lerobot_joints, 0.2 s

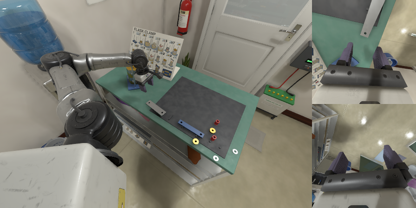R joints 100 62 -89 109 97 -98 47, 479 -335 300, 0 0 -100, 0 -100 0, 94. L joints 97 128 -104 121 -92 77 129, 180 601 158, 15 -8 -99, -69 -73 -5, 54. Torso joints 414. Base. Head 83 53. Camera 169 74 676, 7 60 -80, 99 -12 0
{"right_j1.pos": 99.6, "right_j2.pos": 62.4, "right_j3.pos": -88.9, "right_j4.pos": 109.4, "right_j5.pos": 97.3, "right_j6.pos": -97.6, "right_j7.pos": 47.5, "right_grip.pos": 100, "left_j1.pos": 97.1, "left_j2.pos": 128.1, "left_j3.pos": -103.7, "left_j4.pos": 120.8, "left_j5.pos": -92.2, "left_j6.pos": 77.2, "left_j7.pos": 129.0, "left_grip.pos": 58, "t1.pos": 414.2, "forward.pos": 0.0, "left.pos": 0.0, "turn_left.pos": 0.0, "pan.pos": 83.1, "tilt.pos": 52.7}

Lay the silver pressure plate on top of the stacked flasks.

{"right_j1.pos": 99.5, "right_j2.pos": 62.5, "right_j3.pos": -89.0, "right_j4.pos": 109.4, "right_j5.pos": 97.3, "right_j6.pos": -97.5, "right_j7.pos": 47.5, "right_grip.pos": 100, "left_j1.pos": 97.7, "left_j2.pos": 124.4, "left_j3.pos": -112.5, "left_j4.pos": 122.4, "left_j5.pos": -97.3, "left_j6.pos": 71.1, "left_j7.pos": 129.1, "left_grip.pos": 58, "t1.pos": 414.3, "forward.pos": 0.0, "left.pos": -0.1, "turn_left.pos": 0.0, "pan.pos": 83.0, "tilt.pos": 52.7}
